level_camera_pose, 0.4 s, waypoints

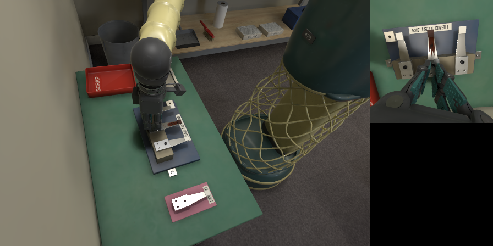R -38 529 370, 0 100 0, -2 0 -100, 14. Camera 605, 9 81 57, 99 -11 0
R491632342500600500498500400014

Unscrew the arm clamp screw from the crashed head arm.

R492632345500600500426500432014
